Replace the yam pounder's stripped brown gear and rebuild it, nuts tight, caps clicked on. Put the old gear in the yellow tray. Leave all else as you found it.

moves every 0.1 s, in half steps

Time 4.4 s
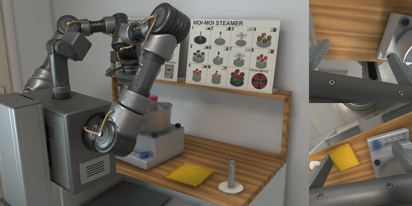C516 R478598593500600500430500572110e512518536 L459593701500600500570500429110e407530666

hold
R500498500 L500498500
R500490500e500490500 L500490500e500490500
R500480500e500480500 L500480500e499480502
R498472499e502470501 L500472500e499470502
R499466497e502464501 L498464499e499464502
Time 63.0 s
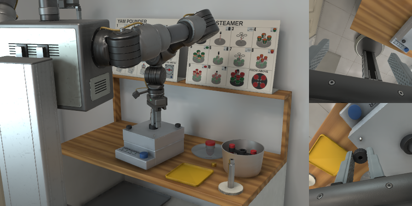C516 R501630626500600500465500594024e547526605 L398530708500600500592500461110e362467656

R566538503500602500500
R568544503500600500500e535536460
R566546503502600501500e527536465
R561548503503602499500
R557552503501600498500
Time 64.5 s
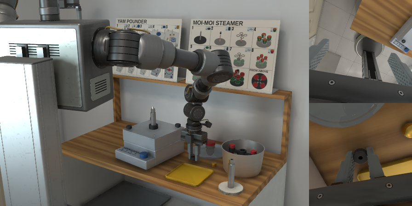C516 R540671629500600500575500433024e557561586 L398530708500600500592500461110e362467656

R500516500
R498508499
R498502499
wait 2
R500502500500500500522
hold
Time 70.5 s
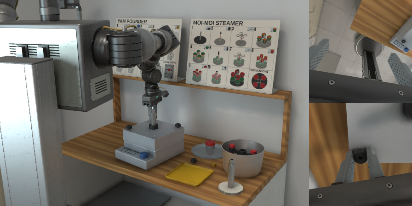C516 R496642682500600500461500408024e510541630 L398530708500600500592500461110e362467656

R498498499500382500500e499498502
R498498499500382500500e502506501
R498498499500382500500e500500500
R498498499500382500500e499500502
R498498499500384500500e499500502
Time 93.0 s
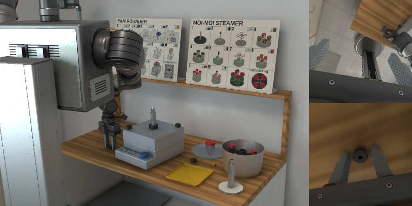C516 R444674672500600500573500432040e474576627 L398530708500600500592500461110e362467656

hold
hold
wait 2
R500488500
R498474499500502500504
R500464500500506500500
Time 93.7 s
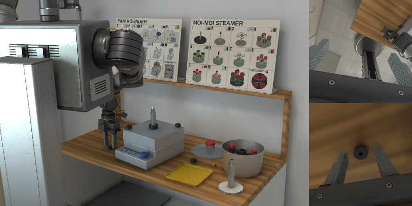C516 R444670672500600500572500431050e476575628 L398530708500600500592500461110e362467656

R501460498500514500500
R503454497500536500500
R505450493498562499500
R515444489498584499500e540484503
R527438481500598500500e562466507
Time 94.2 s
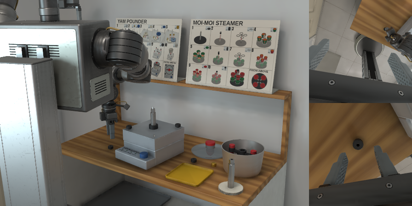C516 R446656670500600501527501404050e484571629 L398530708500600500592500461110e362467656

R538438474500602500500e574446508
R542442469499604502500e572438507
R544442466497606501500e568430503
R544442466497604501500e562420501
R546444467497606501500e559412498
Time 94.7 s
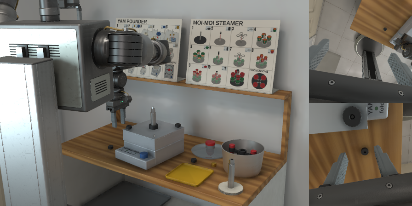C516 R456641663500600501442501418050e503553631 L398530708500600500592500461110e362467656

R546452465497604501500e549410496
R545462464497594501500e544428492
R544474466497580501500e548460482
R534486475497558501500
R521492485498536499500
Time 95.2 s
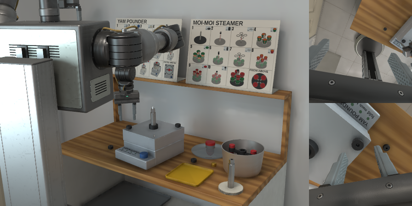C516 R468632654500600501401500487050e516539628 L398530708500600500592500461110e363467656

R510496491498518499500
hold
hold
hold
R501510498
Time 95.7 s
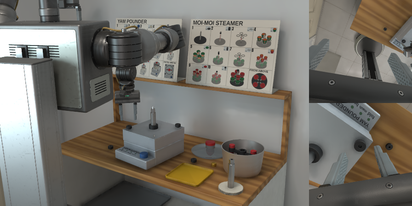C516 R469632654500600500400500492050e517539627 L398530708500600500592500461110e363467656

R501522498
R501534498
R501542498
R499536497
R498524499502500501460
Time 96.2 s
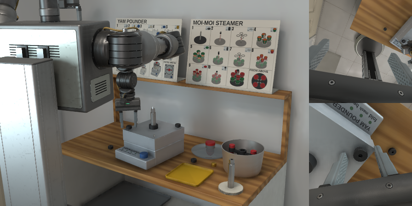C516 R469641653500600500400500492050e517545627 L398530708500600500592500461110e363467656

R500512500502500501460
R501504498500500500460
R500500500500500500469
hold
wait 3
R500498500500454500500
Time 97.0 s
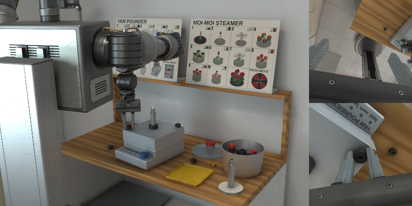C516 R469642653500600500400500492024e517547627 L398530708500600500592500461110e363467656

R500498500500406500500e491474507
R500498500500388500500
R500498500500388500500
R500498500500388500500e486468507
R500498500500390500500
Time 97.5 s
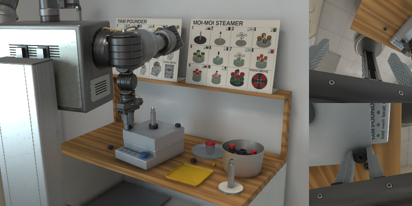C516 R469642653500600500451500413023e514540628 L398530708500600500592500461110e363467656

R498498499500388500500
R498498499500388500500
R498498499500390500500e480468507
R498498499500388500500
R498498499500390500500e490490503
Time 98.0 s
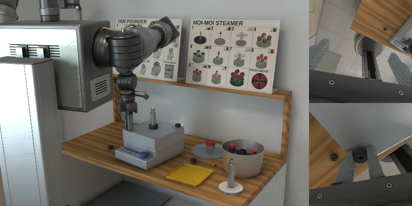C516 R469642653500600500551500414023e510532630 L398530708500600500592500461110e362467656

R498498499500388500500
R500498500500388500500e497496501
R500498500500388500500
R500498500500388500500e500500500
R500498500502390501500e503500499
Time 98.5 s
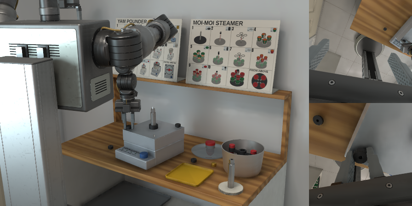C516 R469642653500600499600500502023e509531630 L398530708500600500592500461110e362467656

R500498500502388501500e503504499
R500498500500388500500
R500498500500388500500e500502500
R500498500500390500500e510504497
R500498500500390500500e503502499
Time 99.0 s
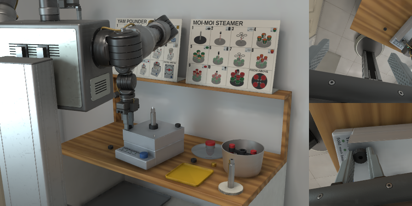C516 R469642653500600500548500588023e509531630 L398530708500600500592500461110e362467656

R500498500500388500500e500496500
R500498500500388500500e500500500
R500498500500390500500e500502500
R500498500500390500500e500496500
R500498500500396500511
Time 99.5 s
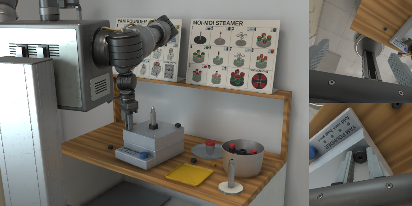C516 R469642653500600500447500585023e509531630 L398530708500600500592500461110e362467656

R500498500500436500500
R500498500500476500500
hold
hold
hold
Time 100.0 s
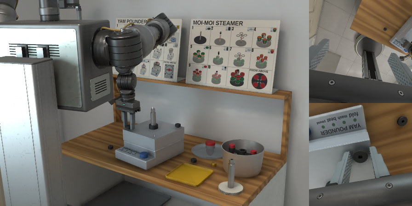C516 R469641653500600500425500566034e508529630 L398530708500600500592500461110e362467656

R499500497500550500500
R499500497500598500500
R500502500500616500500
R500502500500618500500
R502500501500618500500
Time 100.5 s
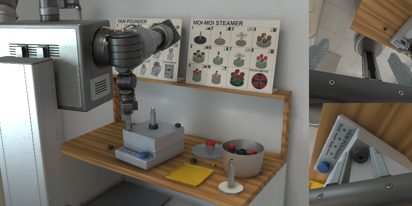C516 R469642653500600500495500600034e512535629 L398530708500600500592500461110e362467656

R500500500500618500500
R498500499500616500500
R500500500500616500500
R500500500500618500500e511522494
R500500500500616500500
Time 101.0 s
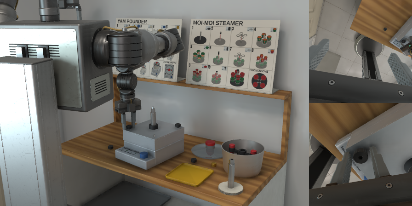C516 R469642653500600500592500539034e516543628 L398530708500600500592500461110e362467656

R501500498500618500500
R500500500501618498500
R500500500501616498500e497502501
R498500499500616500500
R498498499500616500500e500498500
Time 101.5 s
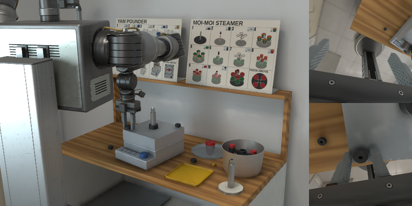C516 R469642653500600500576500435034e517548627 L398530708500600500592500461110e362467656

R500500500500616500500e500498500
R500500500500616500500e500500500
R501500498500618500500e500500500
R501498498500618500500e500498500
R500500500500616500500e500498500
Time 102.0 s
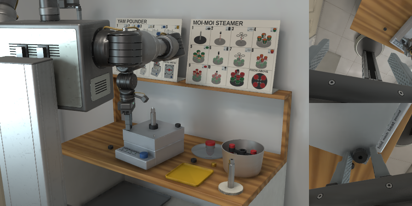C516 R469641653500600500477500403034e517547627 L398530708500600500592500461110e362467656

R498500499500616500500e500502500
R500500500500608500466e500498500
R500500500500568500500
R500500500500524500500
hold
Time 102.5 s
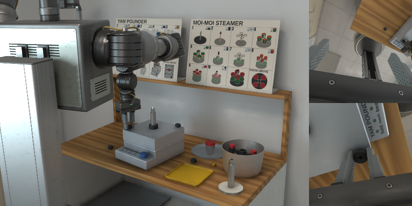C516 R469642653500600500424500435024e517547627 L398530708500600500592500461110e362467656

R500500500500492500500
R498500499500450500500e497484503
R498500499500406500500
R498500499500388500500
R498500499500384500500e489468506
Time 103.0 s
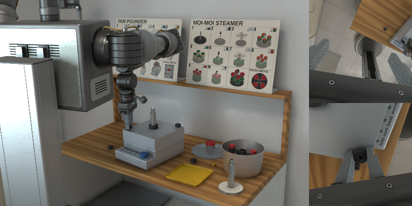C516 R469641653500600500482500402024e516543627 L398530708500600500592500461110e362467656

R498500499500382500500
R498500499500382500500
R498500499500384500500
R498500499500382500500e484472507
R498500499500382500500
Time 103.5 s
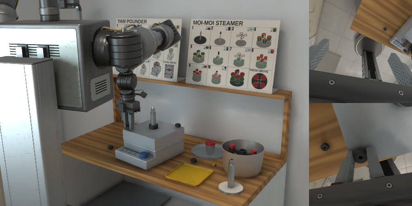C516 R469641653500600500580500440024e512536629 L398530708500600500592500461110e362467656

R498500499500384500500
R499500497500382500500
R499500497500382500500e490488503
R499500497500382500500e500498500
R501500498500384500500e500500500
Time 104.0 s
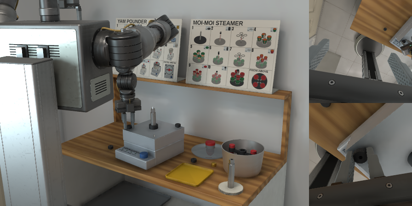C516 R469641653500600500590500544024e509531630 L398530708500600500592500461110e362467656

R501500498500384500500e500502500
R501500498500382500500
R501500498500384500500e500502500
R501500498500384500500e500506500
R500500500500384500500e500506500
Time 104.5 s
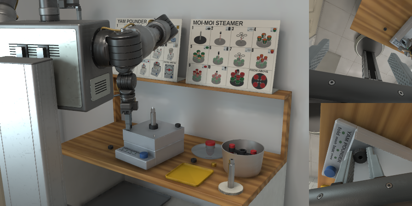C516 R469641653500600500512500599024e509531630 L398530708500600500592500461110e362467656

R500500500500382500500e500504500
R500500500500384500500e500500500
R500500500500392500511
R500500500500432500500
R500500500500476500500
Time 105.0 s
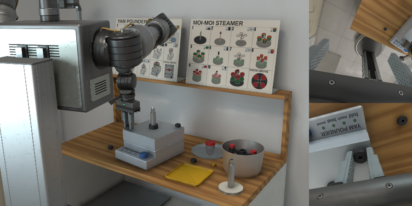C516 R469641653500600500425500567024e508529630 L398530708500600500592500461110e362467656

R500500500500496500500
hold
hold
hold
hold
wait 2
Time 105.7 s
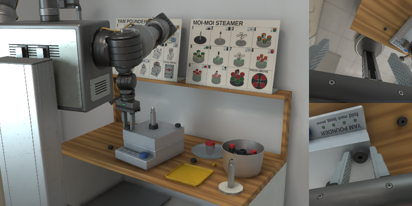C516 R469641653500600500425500566035e508529630 L398530708500600500592500461110e362467656

R501500498500550500500
R501500498500598500500
R500500500500616500500
R500500500500618500500
R500500500500618500500
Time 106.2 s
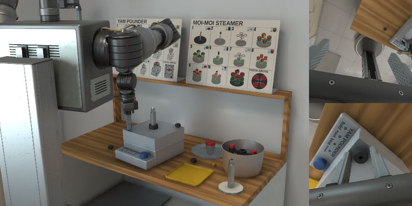C516 R469641653500600500484500599035e512535629 L398530708500600500592500461110e362467656

R500500500500616500500
R500500500500616500500
R500500500501618498500e509520495
R500500500501618498500
R500500500500618500500
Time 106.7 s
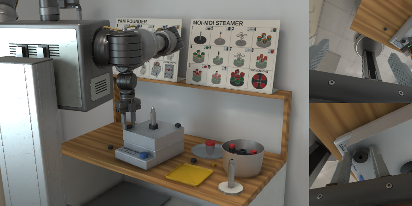C516 R469641653500600500587500549035e515542628 L398530708500600500592500461110e362467656

R501500498500618500500
R500500500500616500500
R498500499500618500500e500506500
R500500500500616500500
R500500500500616500500e497494503
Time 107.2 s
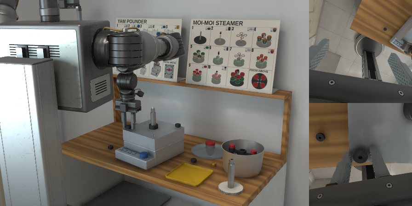C516 R469641653500600500589500454035e517547626 L398530708500600500592500461110e363467656

R500500500500616500500
R498498499500616500500e497500501
R501500498500618500500e500498500
R500500500500618500500e500496500
R500500500500618500500e500498500
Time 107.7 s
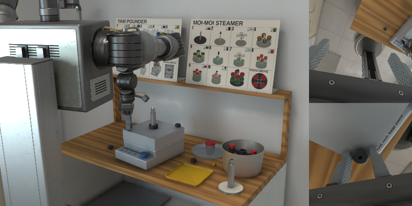C516 R469641653500600500488500401035e517547627 L398530708500600500592500461110e362467656

R500498500500616500500e497504501
R500500500500608500466e500498500
R500500500500568500500
hold
hold
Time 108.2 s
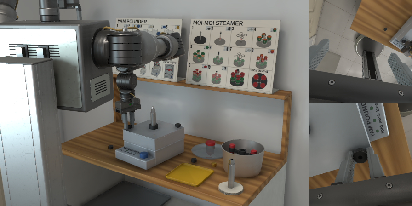C516 R469641653500600500424500435024e517547627 L398530708500600500592500461110e362467656

R500500500500492500500
R500500500500452500500
R500500500500406500500e491474507
R500500500500384500500
R500500500500384500500
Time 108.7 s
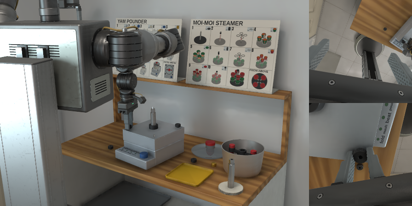C516 R469641653500600500472500404024e515543628 L398530708500600500592500461110e362467656

R500500500500386500500e489474506
R500500500500384500500
R500500500500382500500
R500500500498382499500e482470508
R500500500500382500500
